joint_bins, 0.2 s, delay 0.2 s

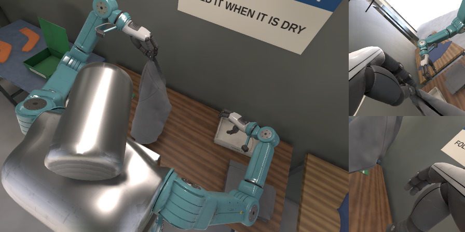R joints 28 41 -7 88 93 -74 -56, 493 -271 421, 20 37 -91, 42 80 42, 69, tips 15 5 124, 21 89 125, 4 89 125. L joints 72 32 -26 96 103 -89 -25, 433 111 685, 9 -39 -92, -7 92 -39, 0, tips 13 -45 122, 21 -53 124, 3 -53 124. Torso joints 586. Base. Camera -91 -226 1166, 54 20 -81, 47 -88 10

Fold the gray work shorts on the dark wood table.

128 128 128 128 128 128 128 184 128 128 128 128 128 128 128 128 128 132 122 127 119 136 117 115 0 128 128 128 128 128 128 128 128 128 128 128 128 128
